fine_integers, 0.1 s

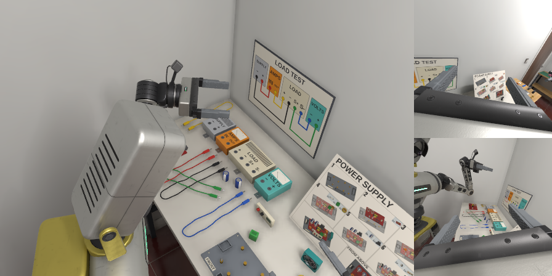R 424 -140 1271, -17 98 -7, 90 18 40, 110. L 367 294 1367, 97 -23 -7, -23 -97 -1, 110. Base. Camera 173 -401 1961, 14 68 -72, 98 -20 0
42366,-14026,127060,-8709,-16114,-13435,11000,36674,29402,136689,21807,-2584,20289,11000,0,0,0

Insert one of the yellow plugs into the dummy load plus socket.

42369,-14012,127059,-8710,-16114,-13434,11000,36291,31338,134911,22581,-2020,19668,10400,5,0,0
